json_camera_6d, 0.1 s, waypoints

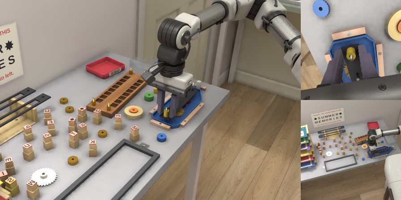R 45 29 1018, -6 85 53, -86 -32 41, 26. Camera 602, 5 -85 -53
{"arm": {"position": [0.045, 0.029, 1.018], "rotation": [-0.515, 0.429, -0.742, -0.855, -0.316, 0.411], "gripper": 0.026}}

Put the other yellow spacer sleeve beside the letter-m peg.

{"arm": {"position": [0.044, 0.028, 1.018], "rotation": [-0.508, 0.431, -0.746, -0.859, -0.310, 0.406], "gripper": 0.009}}
